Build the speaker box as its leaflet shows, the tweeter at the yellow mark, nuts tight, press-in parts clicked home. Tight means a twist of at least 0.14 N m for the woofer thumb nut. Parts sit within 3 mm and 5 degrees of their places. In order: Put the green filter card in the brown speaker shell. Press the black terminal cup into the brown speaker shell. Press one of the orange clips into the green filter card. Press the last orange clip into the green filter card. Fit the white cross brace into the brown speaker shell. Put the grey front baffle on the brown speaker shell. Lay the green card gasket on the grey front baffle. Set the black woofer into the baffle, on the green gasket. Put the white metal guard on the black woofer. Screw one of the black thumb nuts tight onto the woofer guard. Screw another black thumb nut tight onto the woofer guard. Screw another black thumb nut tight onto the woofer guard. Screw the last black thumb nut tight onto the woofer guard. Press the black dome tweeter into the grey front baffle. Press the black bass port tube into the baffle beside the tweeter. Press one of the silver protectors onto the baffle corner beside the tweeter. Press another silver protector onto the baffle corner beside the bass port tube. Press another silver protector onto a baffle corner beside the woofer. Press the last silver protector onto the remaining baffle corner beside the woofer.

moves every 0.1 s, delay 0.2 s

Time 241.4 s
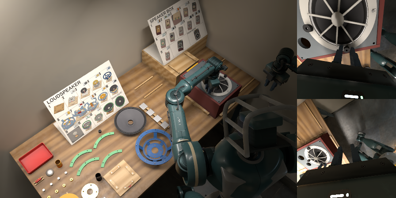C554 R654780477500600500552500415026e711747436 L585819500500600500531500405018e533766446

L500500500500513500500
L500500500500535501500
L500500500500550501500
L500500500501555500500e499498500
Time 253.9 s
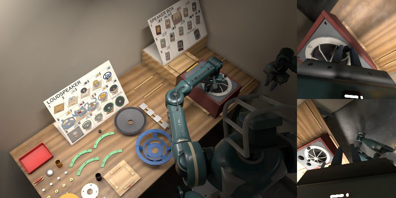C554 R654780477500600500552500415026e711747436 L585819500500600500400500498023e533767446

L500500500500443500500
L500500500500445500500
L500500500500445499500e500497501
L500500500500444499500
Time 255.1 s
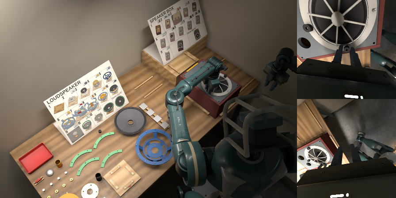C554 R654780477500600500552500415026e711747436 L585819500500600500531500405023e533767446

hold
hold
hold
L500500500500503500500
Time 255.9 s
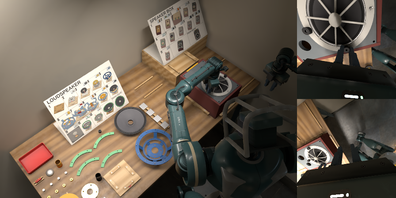C554 R654780477500600500552500415026e711747436 L585819500500600500508500400017e533766446

L500500500501556500500e499498500
L500500500500556500500
L500499500500557500500
L500499500501557500500
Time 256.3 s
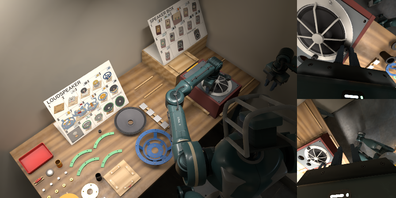C554 R654780477500600500552500415026e711747436 L585819500500600500432500427017e533766446

L500499500501557500500
L500499500500556500500e501498500
L500499500500555500500
L500499500501555500500
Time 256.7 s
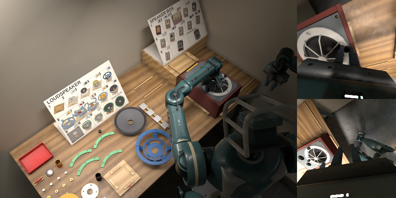C554 R654780477500600500552500415026e711747436 L585819500500600500400500503017e533767446

L500499500501556500500
L500499500501557500500e501498501
L500499500501557501500
L500499500501556501500
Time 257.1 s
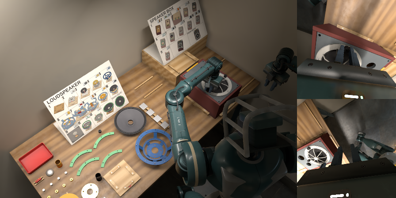C554 R654780477500600500552500415026e711747436 L585819500500600500427500568017e533768446

L500499500501556500500e499498500
L500499500500556500500
L500499500500556501500
L500499500501558500500
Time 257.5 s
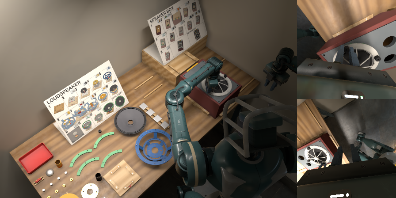C554 R654779477500600500552500415026e711747436 L585819500500600500502500600017e532767446

L500499500501558500500e499498500
L500499500501557500500
L500500500500557500500
L500500500500557500500
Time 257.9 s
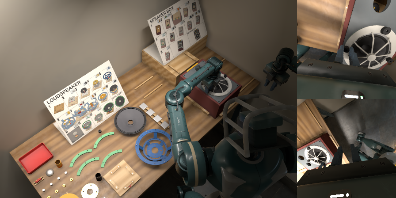C554 R654780477500600500552500415026e711747436 L585819500500600500575500566017e533767446

L500500500500558500500e499498499
L500500500501554500500
L500500500501533500500
L500500500500513500500
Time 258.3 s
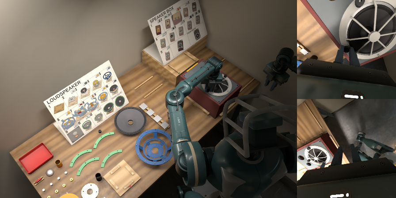C554 R654779477500600500552500415026e711747436 L585819500500600500598500479018e533767446

hold
hold
L500500500500511500500
L500500500500521500500
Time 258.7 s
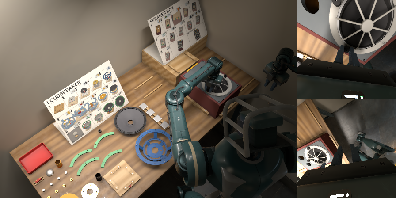C554 R654780477500600500552500415026e711747436 L585819500500600500591500459017e533767446

L500500500500517500500
hold
hold
L499500500500501500510
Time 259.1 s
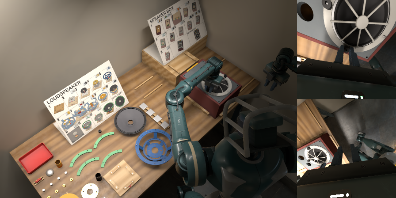C554 R654780477500600500552500415026e711747436 L585819500500600500582500442017e533768446

L499500500500501500509
hold
hold
L500498500
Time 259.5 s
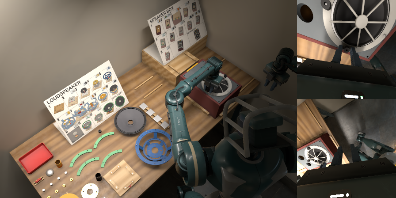C554 R654780477500600500552500415026e711747436 L585819500500600500581500441026e533768446

L497486499500498500500
L491474497500496500505
L474475492500490500500e475486495
L458485487500484500500e456491489
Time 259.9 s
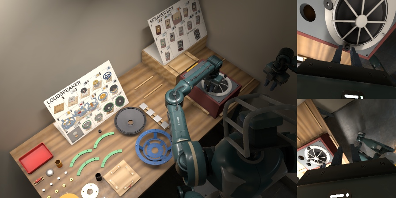C554 R654780477500600500552500415026e711747436 L583813499500600500583500444030e531765446

L448496485500481500500e450498486
L446503484500480500500e449504482
L447506484499480500500e453505479
L447506484499480500500e457504477
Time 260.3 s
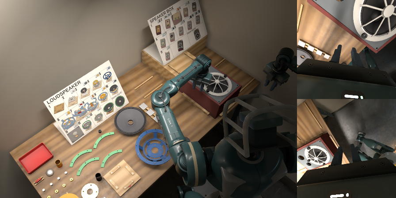C554 R654779477500600500552500415026e711747436 L563810493500600501595500467031e511764440

L446507484499480500500e459504474
L447507484499480500500
L446506484499479500500
L446506485500479500500
